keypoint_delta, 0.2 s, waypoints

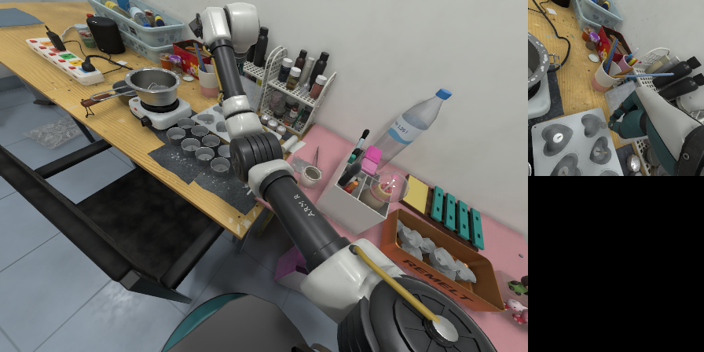R -64 317 624, -1 100 0, -22 0 98, 0, tips 15 38 125, 17 51 125, 6 43 71, -10 41 63, -21 39 57. Base. Head -38 36. Camera 429, 17 78 61, 98 -22 0

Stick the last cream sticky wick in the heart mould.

R488534501501500502501499502t501505499i500499499m500500501r500500500l500500500 B500500500
